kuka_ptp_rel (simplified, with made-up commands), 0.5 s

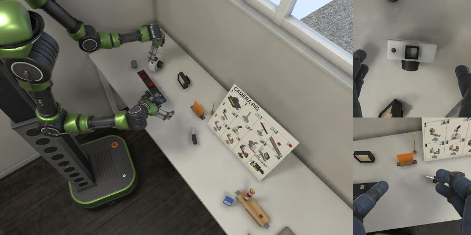R joints 23 -19 121 59 -88 43, 474 -220 1088, 75 14 -64, 18 -98 0, 69, tips 0 -44 146, 12 42 147, -12 42 147. L joints -1 18 67 -37 -64 -130, 599 288 936, -12 13 -98, 74 68 0, 126, tips 0 74 145, 12 -73 147, -12 -73 147. Torso joints 826. Base. Camera 257 -887 2124, 20 49 -85, 93 -38 0

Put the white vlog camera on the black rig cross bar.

R: GRIP(69.6)
L: PTP_REL {A1 0.08, A2 0.38, A3 -4.22, A4 -1.19, A5 3.10, A6 2.57}
